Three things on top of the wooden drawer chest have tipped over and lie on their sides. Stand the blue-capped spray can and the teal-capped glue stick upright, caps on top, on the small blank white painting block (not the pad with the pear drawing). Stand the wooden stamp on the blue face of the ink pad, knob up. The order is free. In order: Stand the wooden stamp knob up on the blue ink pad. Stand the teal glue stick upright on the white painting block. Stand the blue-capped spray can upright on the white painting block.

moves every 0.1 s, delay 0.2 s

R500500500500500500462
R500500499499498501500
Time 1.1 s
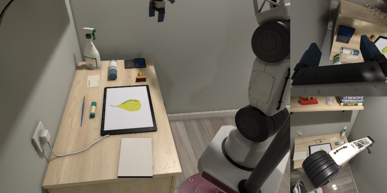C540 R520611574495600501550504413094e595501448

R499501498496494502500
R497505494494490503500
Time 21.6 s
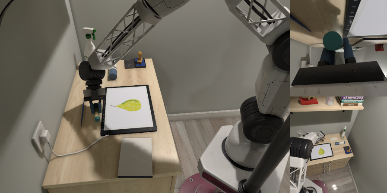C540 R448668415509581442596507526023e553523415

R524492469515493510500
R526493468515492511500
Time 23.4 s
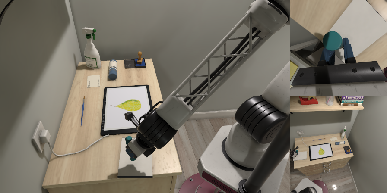C540 R493662358455587523560510579023e621513393

R504505493511494508500
R502504496509495507500
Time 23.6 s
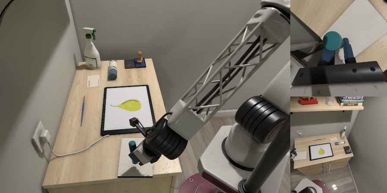C540 R495662355448581528555506583023e624518394

R501502498507496505500
hold
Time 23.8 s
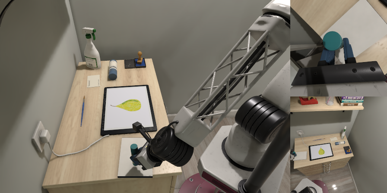C540 R495664353442575532551502586023e625521395

R500501501
hold
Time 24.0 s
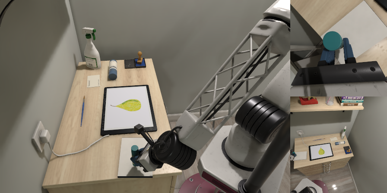C540 R496664353439572534549500587023e626523395

hold
R500506500
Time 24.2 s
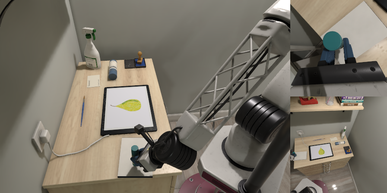C540 R495664353439572534549500587023e626523395

R501512500500500501500
R501512500
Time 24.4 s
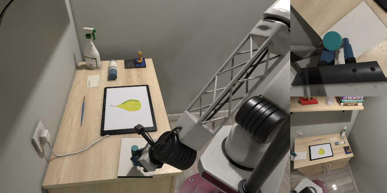C540 R495664353439572534549500587023e626523395

R500509500
R500506500
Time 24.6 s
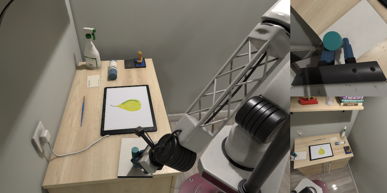C540 R496667353439571534549500587023e625525395

R500503500
R500501500
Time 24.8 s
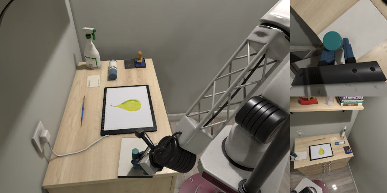C540 R496669353438571534549500587023e624526394

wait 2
R500501500500500500525
hold
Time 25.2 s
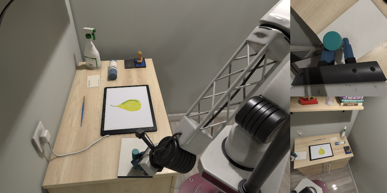C540 R496669353438571534549501587023e624526394

hold
hold
hold
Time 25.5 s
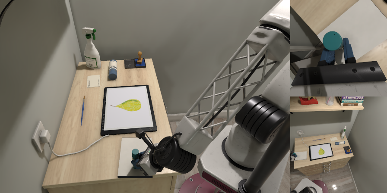C540 R496669353438571534549501587024e624526394

hold
hold
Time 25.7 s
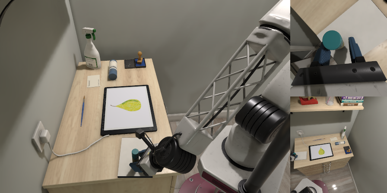C540 R496670353438571534549501587048e624526394

hold
R503492498
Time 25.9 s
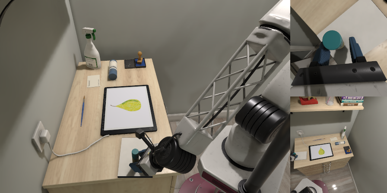C540 R496670353438571534549501587048e624526394

R507482496
R511470493
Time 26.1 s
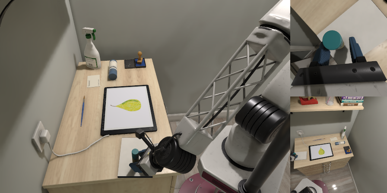C540 R496670353438571534549500587048e624526394

R514463493501500499500
R509455500502498497500
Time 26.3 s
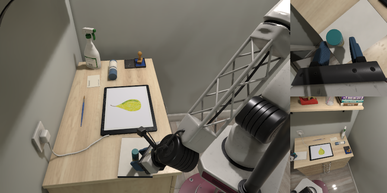C540 R498664352438571534549501587048e626525396

R503453509503495495532
R498460517505491492500
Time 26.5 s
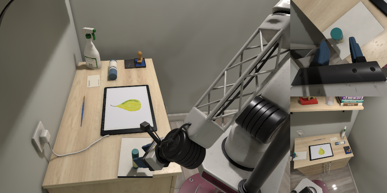C540 R501656351439571534548499588048e631522399

R496472523507488489500
R494480528508487488500
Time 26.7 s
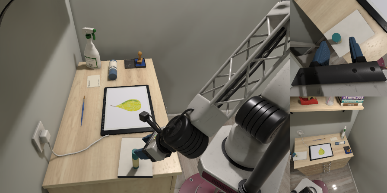C540 R501646353440573533544495590049e637518402

R492484532508487488500
R490488536508487488500
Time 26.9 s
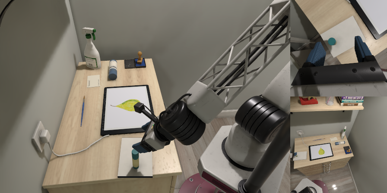C540 R500641359443576531534487593078e640513403

R488490540508487488500
R487494545508487488500
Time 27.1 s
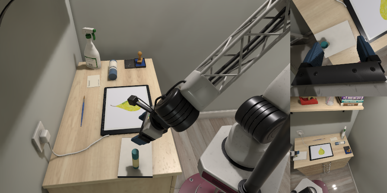C540 R498637366447579530523479595080e642509403

R486496548508487489500
R485499551509487489500
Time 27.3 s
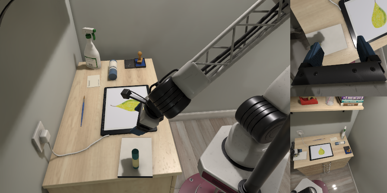C540 R495636375451582530511472595080e642506401

R484500553509487488500
R484502554508487488500
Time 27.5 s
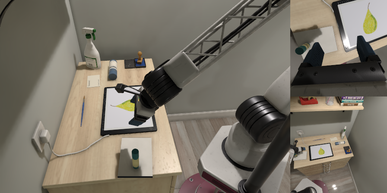C540 R492635385455584530499466594080e640503399

R484504554508488489500
R484506554508488490500
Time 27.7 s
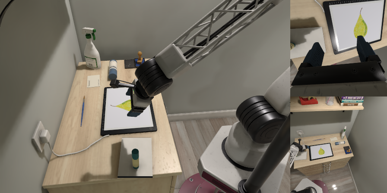C540 R489635397460586531487461591080e636501397

R483507554507488490500
R483507554507489489500
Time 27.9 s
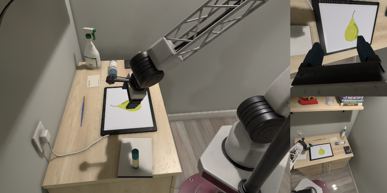C540 R485636408464588532475458587080e630499395

R483508554508489489500
R483508554508489490500
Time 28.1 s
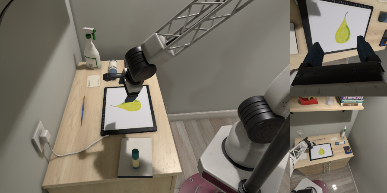C540 R482637420467589533464456583080e623497395

R483509554507488490500
R483510553507488490500
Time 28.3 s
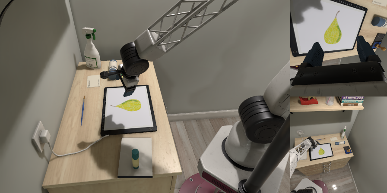C540 R478639431472589535454455577080e615497396

R483511553508489490500
R483511553508488489500
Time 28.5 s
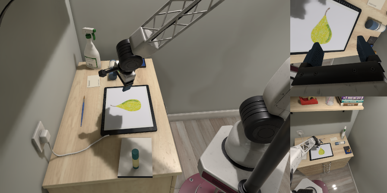C540 R474641443475590537444456570080e607497399

R483511553508488489500
R483511553508488489500
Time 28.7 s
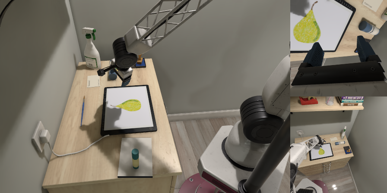C540 R471643454478589540435456563080e599498402

R483512553508487489500
R483513552509486489500
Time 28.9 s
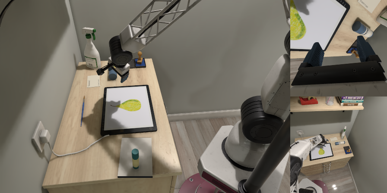C540 R467645466482589543426459554080e591499406

R484513549509486488500
R485512545509487488500
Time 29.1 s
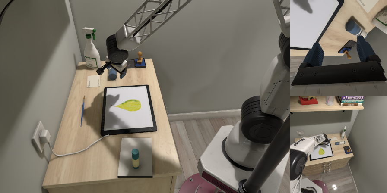C540 R464648477485588546418463544080e584501411

R486511542509487488500
R487510538508487488500
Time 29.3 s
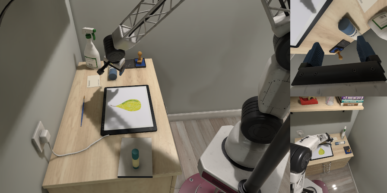C540 R461651487488586550411468533080e576504415

R489510534508486488500
R490509529509486489500
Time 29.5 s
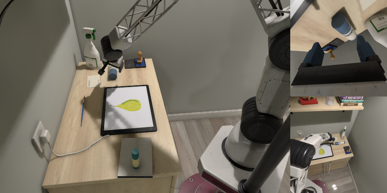C540 R458653496491584554406475523080e570506420

R492509524509487489500
R494507517507488490500
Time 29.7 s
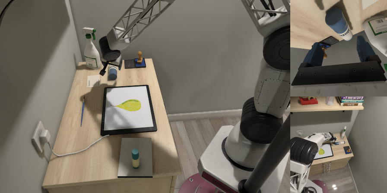C540 R456655503492581557402482511080e565509424

R496505511506490491500
R498504506505492493500
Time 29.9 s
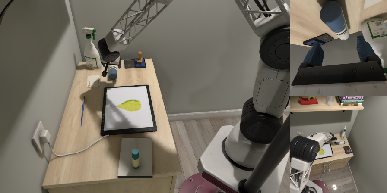C540 R454657508493578562401490501080e562511426

R499503503504494495500
hold
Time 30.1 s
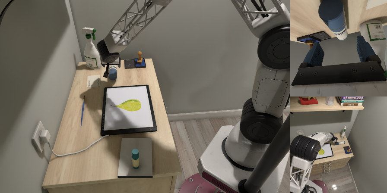C540 R453658510493576564400496494080e559512427

R500500500501499499500
R500500500
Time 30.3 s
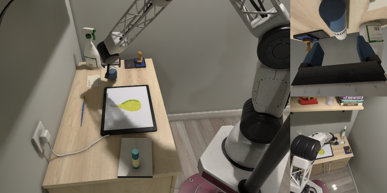C540 R453658511493575566401500490080e559513428

hold
R500502501
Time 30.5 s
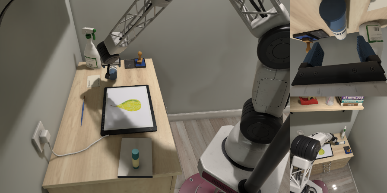C540 R453658510493575566401500490080e558513428

R500511504
R499522507
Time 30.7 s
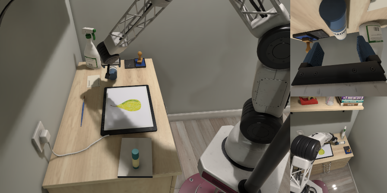C540 R453658511493575566401500490080e558513428

R499529510
R499530510
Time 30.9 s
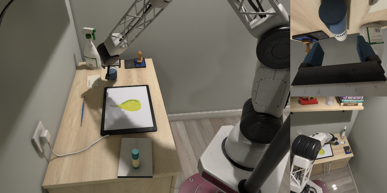C540 R453661512493575566401500490080e557514429

R499525508
R499518507500500500478
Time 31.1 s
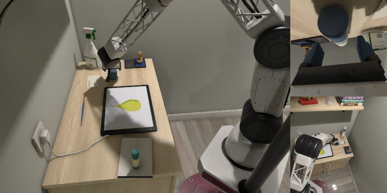C540 R453668514493575566401500490080e554517431

R500511505
R500507502
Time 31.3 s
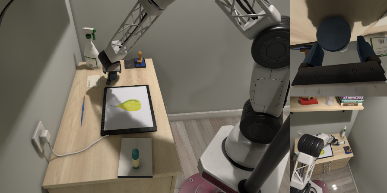C540 R453673515493575566401500490080e551520433

R500503501
hold
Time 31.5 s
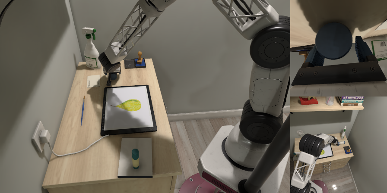C540 R453675516493575566401500490066e549522435

hold
R500500500500500500460
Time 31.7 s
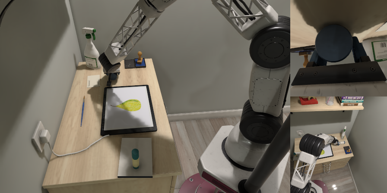C540 R452675517493575566401500490058e549522435

R500500500500500500460
R500500500500500500490
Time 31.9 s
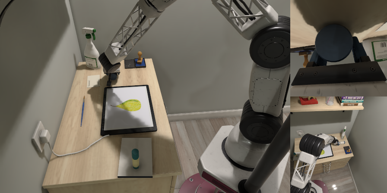C540 R452675517493575566401500490052e549522435

R500500500500500500490
R500500500500500500490
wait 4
R501491497
R502482492498500501500
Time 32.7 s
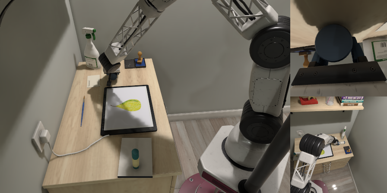C540 R452675517493575566401500490051e549522435

R505475483495503503500
R508475474491505504500
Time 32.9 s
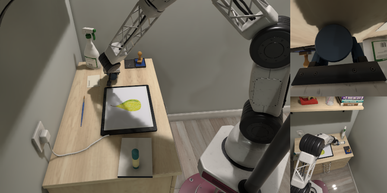C540 R453674516493575566401500490051e550521434

R511475465488507506500
R512476459486508507500
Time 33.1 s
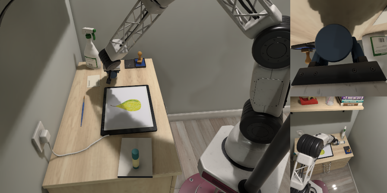C540 R454669513493577563400498491051e553518432

R514478453485509507500
R515480449484509507500
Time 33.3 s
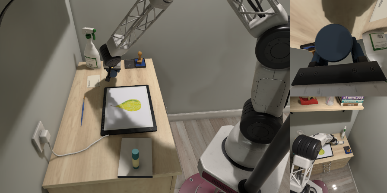C540 R456664506493582557400493497051e559513428

R516482447485508507500
R516483446486508506500
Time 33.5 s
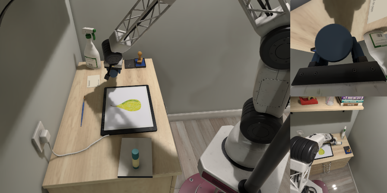C540 R459659496492587548401488504051e565508424

R516484445486507506500
R516485445487507506500
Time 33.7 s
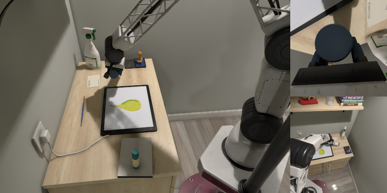C540 R462656485489592538402484512051e572503419

R517487445487507506500
R517488445487507505500
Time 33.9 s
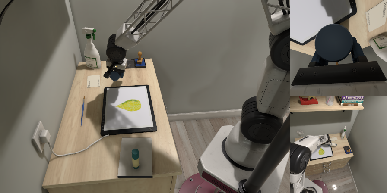C540 R466652473487595529404481519051e579500414

R516488445487507505500
R516489445487507506500
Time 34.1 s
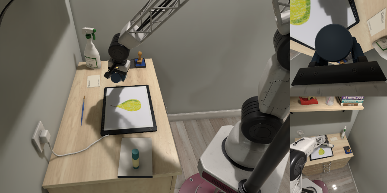C540 R470650462484596521406479526051e587497410

R517490444487507506500
R517491444488507506500
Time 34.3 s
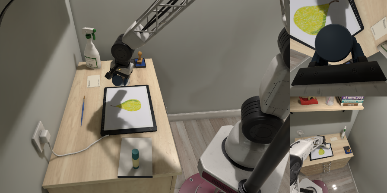C540 R473647450481597513408478533051e593495406

R516492444487507506500
R517493444486507506500
